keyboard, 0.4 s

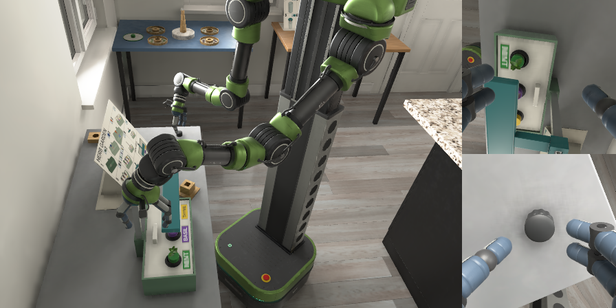R -199 1081 1495, 0 100 0, 31 0 95, 48, tips 0 -33 146, 12 32 147, -12 32 147. L -176 755 609, 4 100 0, -99 3 -16, 77, tips 0 48 145, 12 -47 146, -12 -47 146. Base. Camera 1916, 4 64 77, 100 -6 0

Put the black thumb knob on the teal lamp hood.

R> f26 s1 x11 thumb 0 5 0 index 0 -5 0 middle 0 -6 0 L> d20 f18 w29 i4 j1
